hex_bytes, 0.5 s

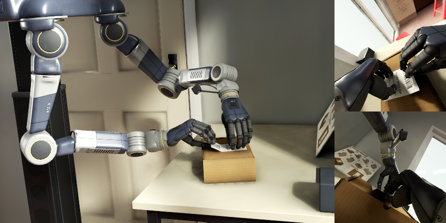R 109 401 1362, 86 50 -6, 50 -86 -4, 6, tips 16 32 125, 21 52 124, 4 54 125, -12 52 122, -27 52 109. L 174 412 1356, 1 100 -3, -13 3 99, 27, tips 16 -29 123, 21 -71 125, 4 -72 125, -12 -73 122, -28 -75 109. Base. Camera 498, -2 21 98, 100 7 0

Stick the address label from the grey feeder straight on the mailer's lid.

7FE7FA819800800800BBB7F079E7FD80087A80F80086D80C7FE8827F680E89C8017F07C875B85D7FE7F98027FA85C8048018247FF8008277FC800800800800800800800800800
